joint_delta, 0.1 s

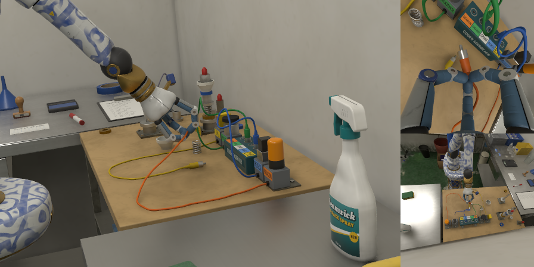R joints -45 23 -30 122 45 2 50, 571 139 96, 61 5 -79, 24 -96 12, 0, tips 0 -7 130, 9 6 131, -4 3 129. Torso joints 565. Base. Camera 353 -1364 535, 16 95 -28, 98 -19 -9

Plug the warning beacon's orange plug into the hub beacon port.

R498501517506426438423507t500513490i478487480m515490483 B500500500
